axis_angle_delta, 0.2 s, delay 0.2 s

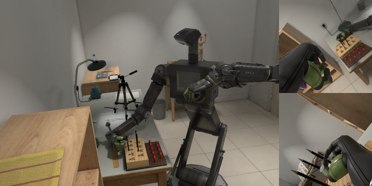R 507 -190 119, -24 95 22, 97 24 0, 0, tips 18 37 107, 19 51 108, 7 45 63, -10 43 56, -22 42 51. L 364 156 379, 8 -17 -98, -54 82 -19, 9, tips 18 -29 106, 18 -64 108, 7 -44 74, -10 -40 66, -21 -39 60. Base. Camera 1339 605 837, -73 -59 -34, -60 79 -8

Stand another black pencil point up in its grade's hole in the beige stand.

right position: 0.0 0.1 -0.2; rotation: -0.58 -0.78 0.23 0.2; gripper: 0.0; thumb: 0.0 1.2 -0.8; index: 0.2 -1.1 -0.8; middle: 0.0 0.0 0.0; ring: 0.0 0.0 0.0; little: 0.0 0.0 0.0
left position: 0.0 0.0 0.0; gripper: 1.0; thumb: 0.0 0.0 0.0; index: 0.0 0.0 0.0; middle: 0.0 0.0 0.0; ring: 0.0 0.0 0.0; little: 0.0 0.0 0.0
